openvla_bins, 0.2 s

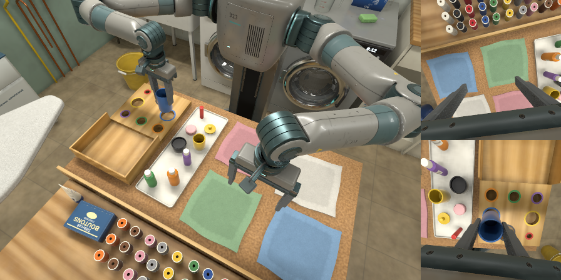R -183 -165 901, -1 57 82, -85 -44 29, 55. L 118 139 611, -2 56 83, -85 -44 28, 128. Base. Camera 1585, 2 -57 -82

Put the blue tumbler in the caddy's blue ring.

128 137 142 128 128 128 103 128 128 128 128 128 128 255 128 128 128
